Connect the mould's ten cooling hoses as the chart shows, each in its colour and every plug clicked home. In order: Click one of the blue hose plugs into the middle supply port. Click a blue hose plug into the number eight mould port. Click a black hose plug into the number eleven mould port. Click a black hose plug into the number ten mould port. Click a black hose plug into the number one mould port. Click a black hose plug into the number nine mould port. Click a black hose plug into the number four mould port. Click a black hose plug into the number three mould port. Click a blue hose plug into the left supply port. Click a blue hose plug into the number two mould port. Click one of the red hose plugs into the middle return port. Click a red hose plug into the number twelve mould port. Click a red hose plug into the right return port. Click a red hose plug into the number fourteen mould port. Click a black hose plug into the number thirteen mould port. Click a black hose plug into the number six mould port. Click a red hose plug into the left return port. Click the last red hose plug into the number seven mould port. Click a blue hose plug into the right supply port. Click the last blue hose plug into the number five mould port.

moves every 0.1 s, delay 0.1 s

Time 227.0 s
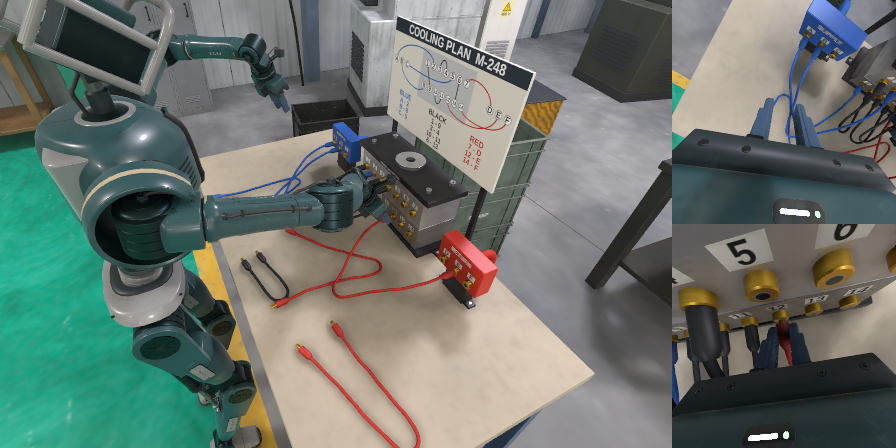C542 R538695465552582525545499411017e495618386 L454638537527592528572500431028e368594540

R510500506
hold
hold
hold
R502500502
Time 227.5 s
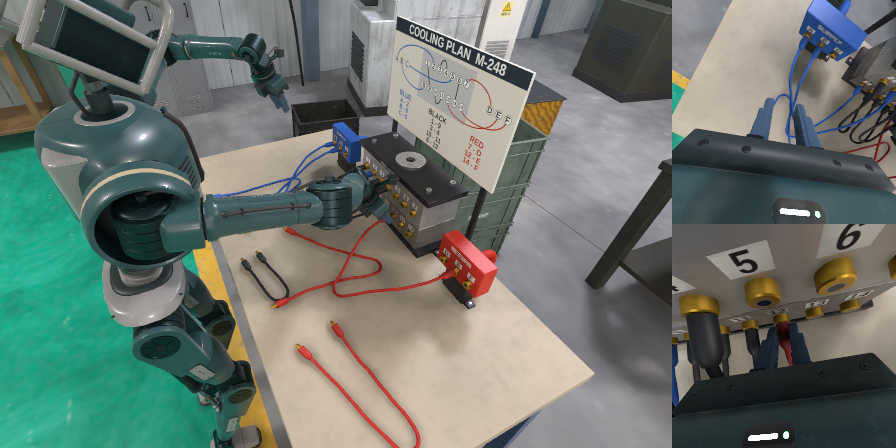C542 R539695466552582525545499411017e494617387 L454638537527592528572500431028e368594540

R498500500
hold
hold
hold
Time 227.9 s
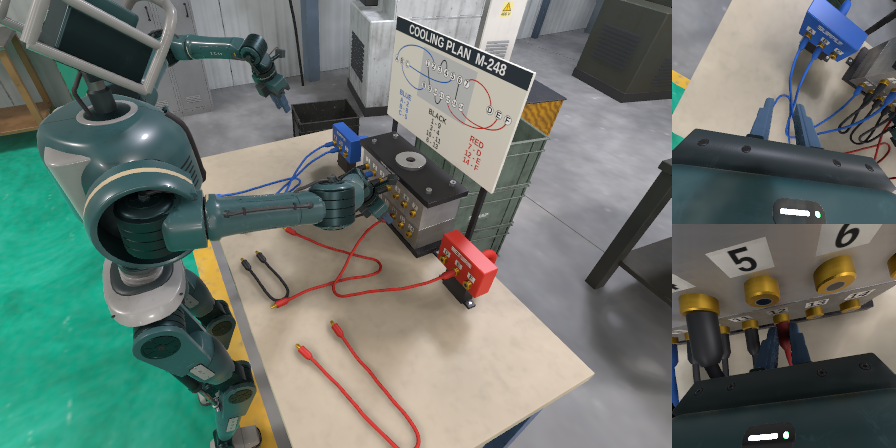C542 R539695466552581526545500411017e495617387 L454638538527592528573500431028e368594540

hold
R498500500500500501515
R498500500499500501512
R499500500499501501500
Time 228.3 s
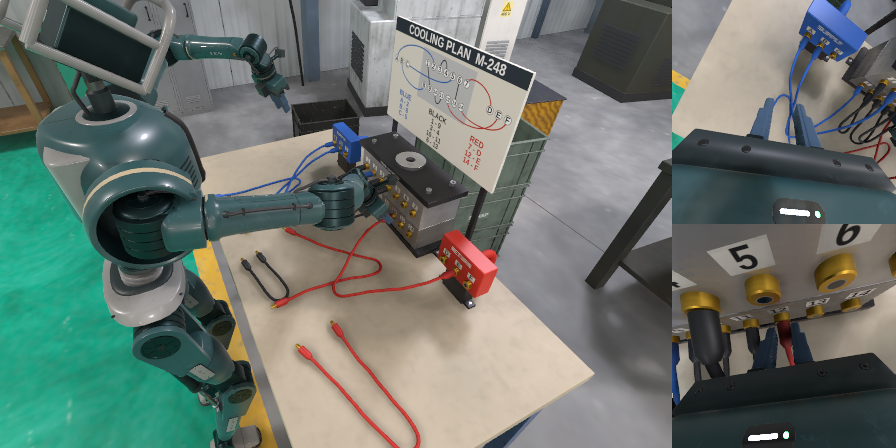C542 R538695466552581527546500411025e495617386 L454638538527592528572500431028e368594540

hold
R501501499
R499498498
R497494497
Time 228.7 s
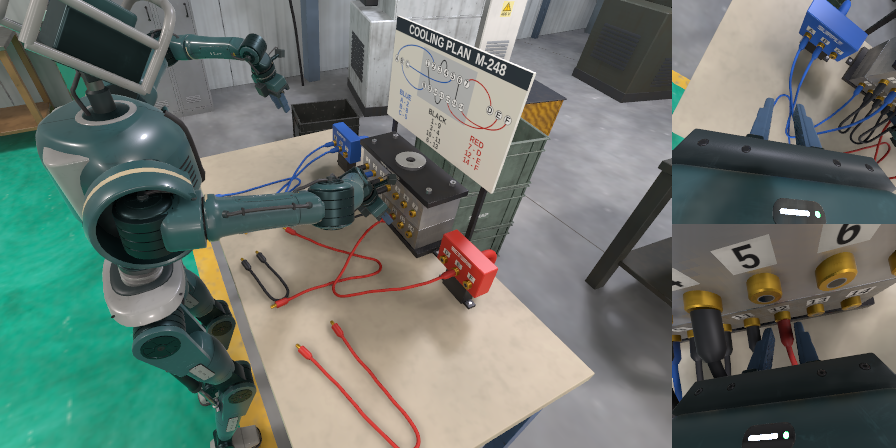C542 R538694466551582526545500411029e495616386 L454638538527592528572500431028e368594540

R492488495
R488482493
R485476491
R483473491
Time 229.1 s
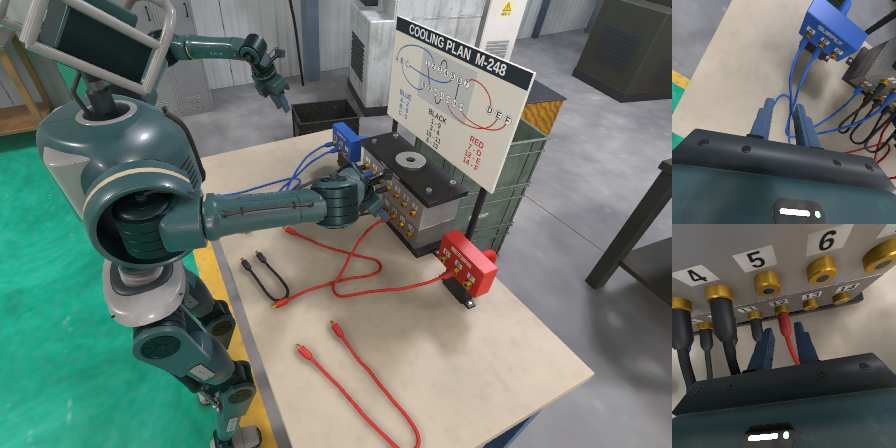C542 R533687463551582526545500411029e497611382 L454638538527592528572500431028e368594540

R482472491
R480471490
R478471488e502477487
R477471487
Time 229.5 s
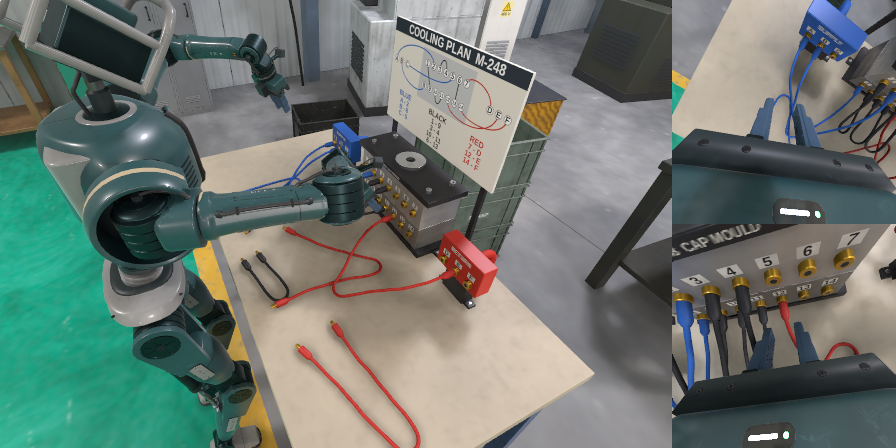C542 R524674459552582526545500411029e498602375 L454638538527592528572500431028e368594540

R479472488
R482474491
R488480494
R493486497
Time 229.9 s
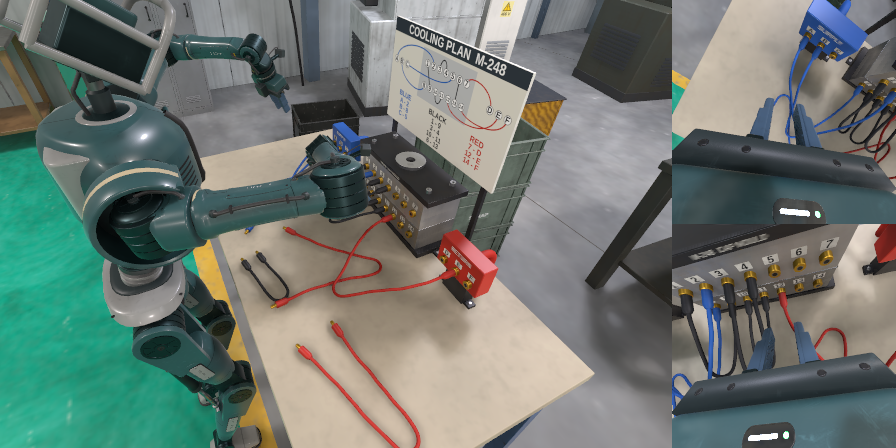C542 R517664455552582526545500411029e498596371 L454638538527592528572500431028e368594540

R498493499
hold
hold
hold
B500496500
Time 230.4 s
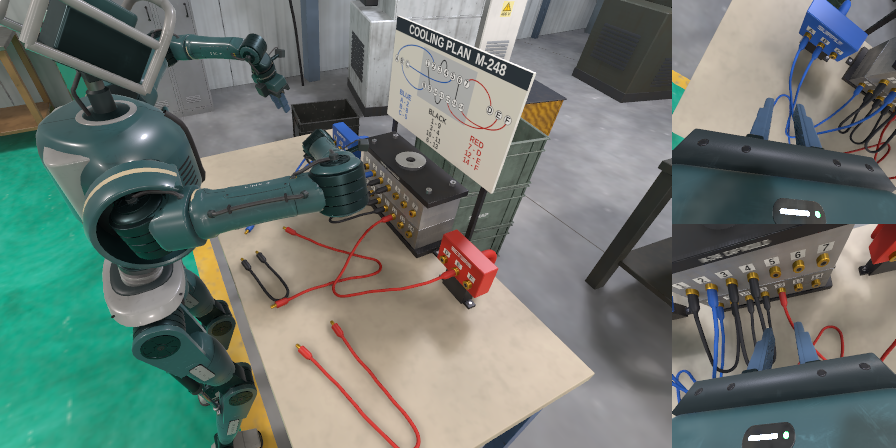C542 R516661455551582526545500411029e498594370 L454638538527592528572500431028e368594540

B500490500
B500483500
B500476500
B500471499
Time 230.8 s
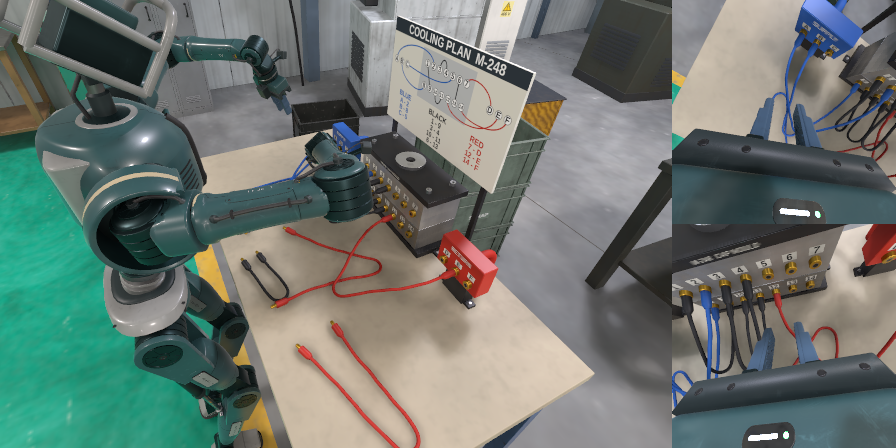C542 R518661449551582526545500411029e501594365 L457638532527592528572500431028e371594535

B500468499
B500466500
B500466500
B499469500
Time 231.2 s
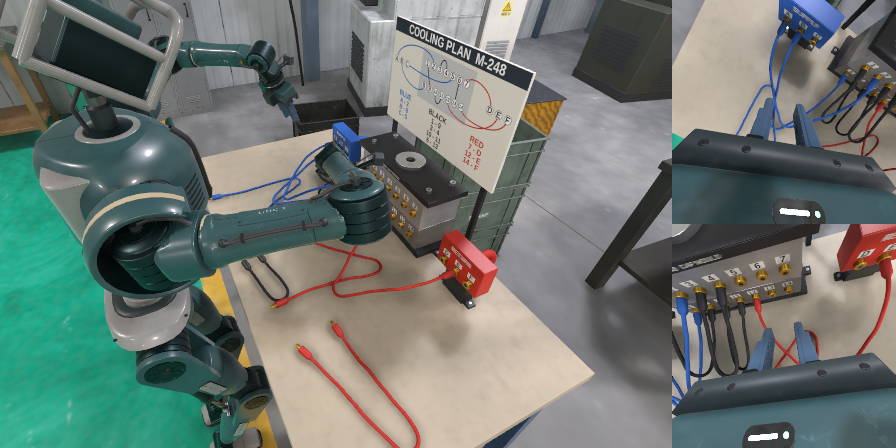C542 R525661436551582526545500411029e507594352 L464638519527592528572500431028e377594522

B499472500
B500477500
B500483500
B500490499
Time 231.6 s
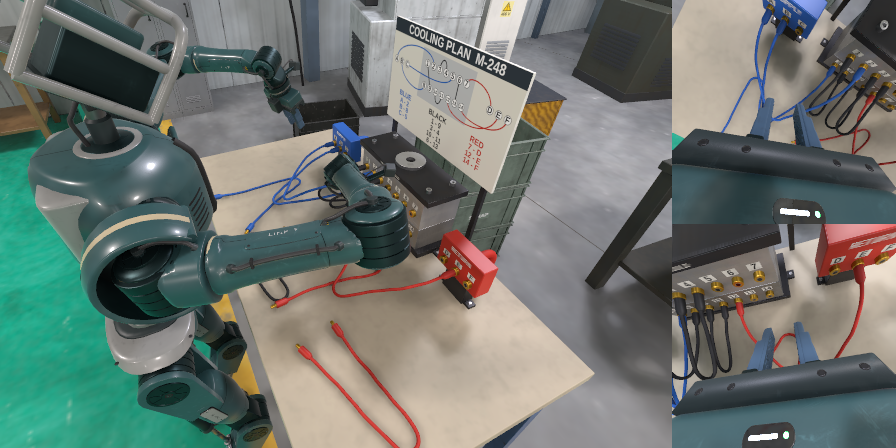C542 R529661427551582526545500411029e511594344 L468638510527592528572500431028e381594514

hold
hold
hold
hold
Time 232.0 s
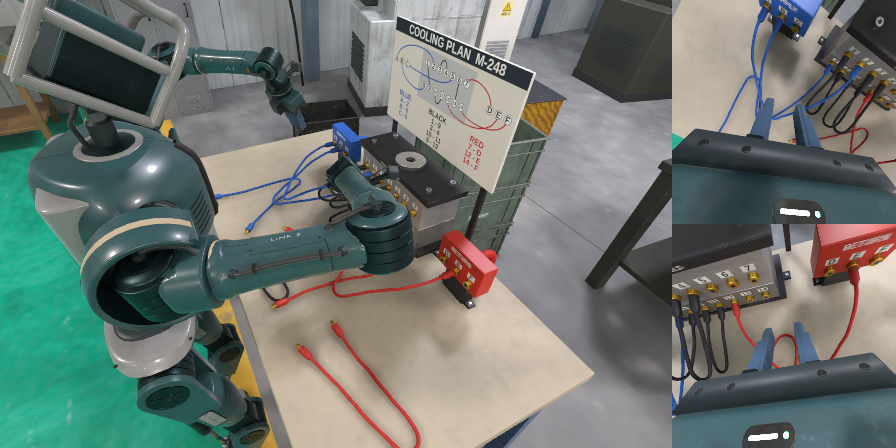C542 R530661426551582526545500410029e512594341 L468638509527592528572500431028e382594512

hold
R499501497500497500500
R497503493500492500503
R494507486500486500500
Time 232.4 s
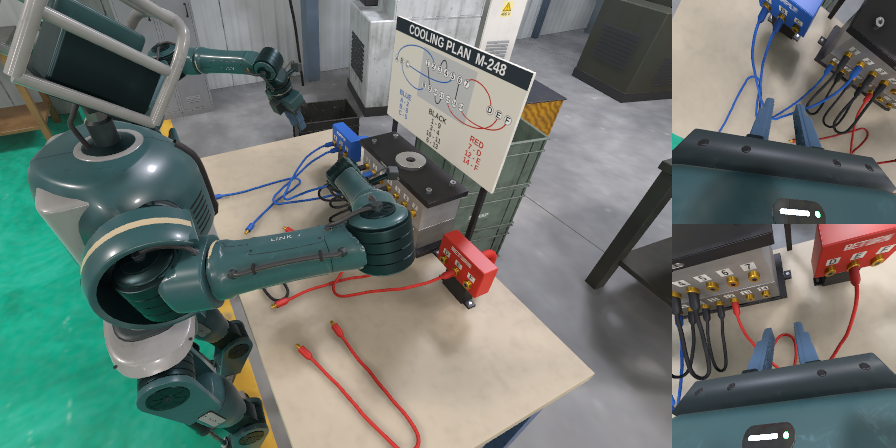C542 R529662424550582528549500413032e513594339 L469638509527592528572500431028e382594512

R492509479500480501500
R489510471500474501500
R486508466500471500500e494499447
R484505462499470500500
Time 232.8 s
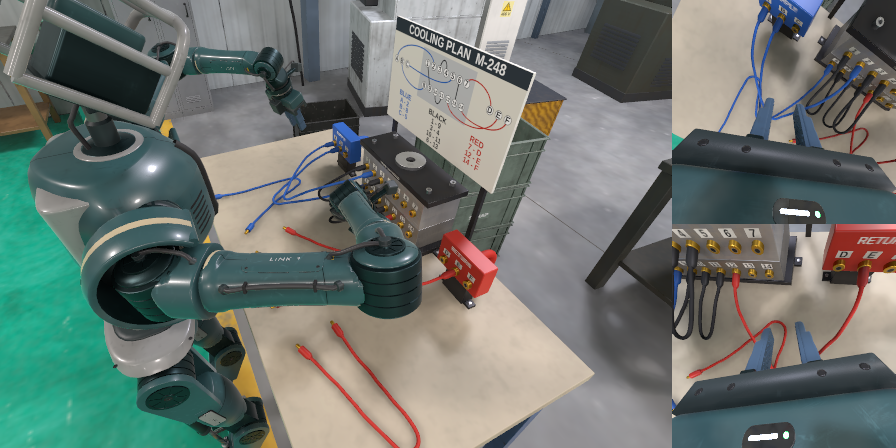C542 R525665415539582542573500432032e513596325 L469638509527592528572500431028e382594512

R483502459499470501500
R482501457499470501500
R482501457499471501500
R482501460499472501500
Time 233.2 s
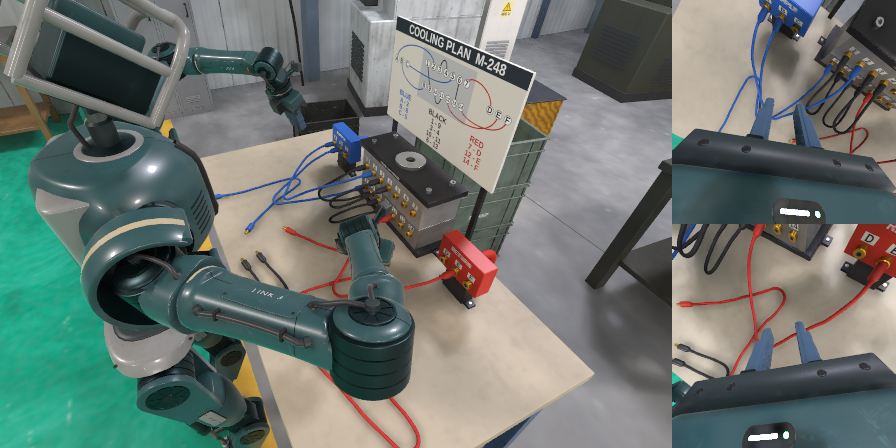C542 R517666397518582554595499469032e506594301 L469638509527592528572500431028e382594512

R482502461500472501500
R483508463500472501500
R484517464499471501500
R485529468499472501500
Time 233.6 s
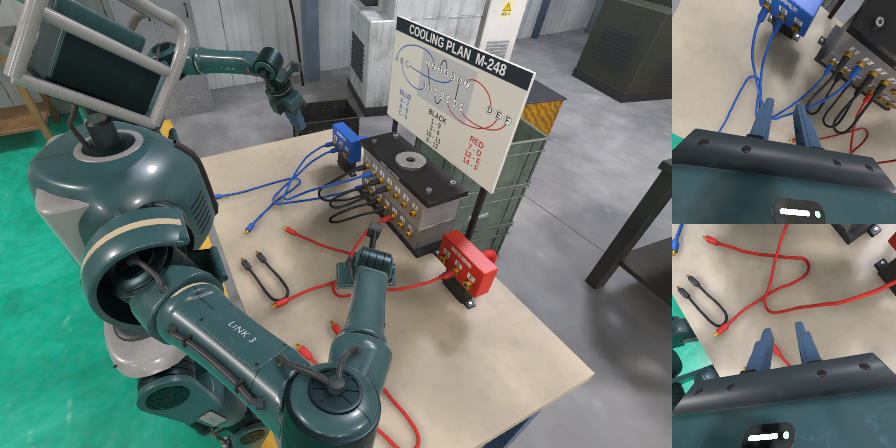C542 R509670379492583556599500515032e494600281 L468638509527592528572500431028e382594512

R488539473500474501500
R491545479500478500500
R493545484500481500500
R495534489499486500500
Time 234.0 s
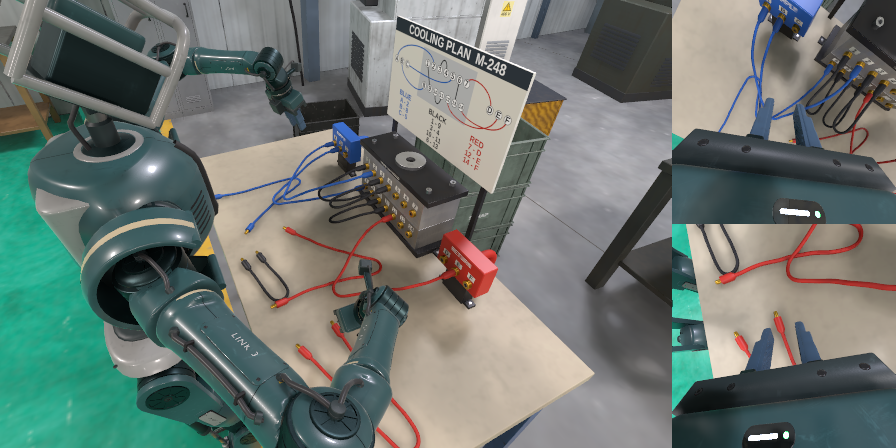C542 R505686370475583551590500544032e494605280 L469638509527592528572500431028e382594512

R497523493499491500500
R499512497500496499500
R499505499
R500501499
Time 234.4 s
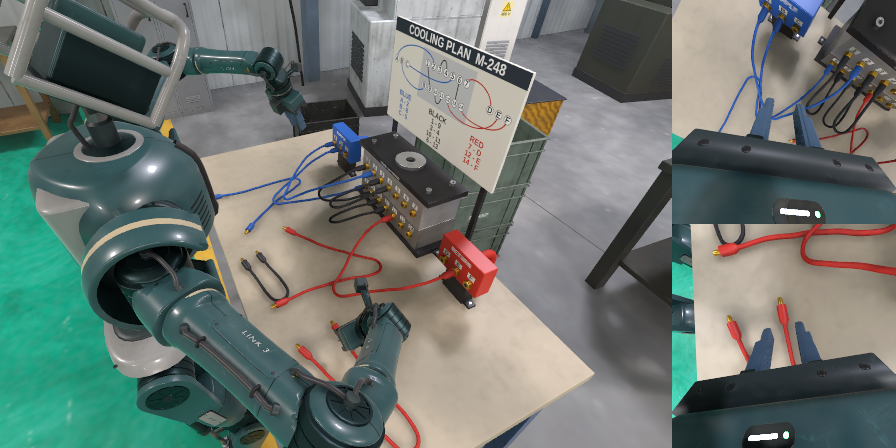C542 R504694368470583548585500553032e496609283 L469638509527592528572500431028e382594512

hold
hold
R498503503
R495508506
R492514511500500501500
